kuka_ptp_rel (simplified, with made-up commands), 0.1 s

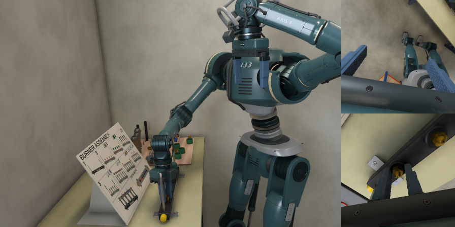R joints 53 -5 -66 57 -134 87 114, 494 59 43, 2 5 -100, -87 -49 -4, 25. L joints 147 71 -103 119 127 -115 54, 289 308 475, 1 0 -100, 0 -100 0, 110. Torso joints 478. Base. Camera 842 1045 615, -36 -90 -24, -92 39 -8

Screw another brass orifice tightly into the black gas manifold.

R: PTP_REL {A1 0.46, A2 0.01, A3 -0.93, A4 -0.18, A5 0.74, A6 -0.27, A7 -8.70}
L: PTP_REL {A1 -0.01, A2 0.03, A3 -0.01, A4 0.05, A5 -0.01, A6 0.02, A7 0.01}
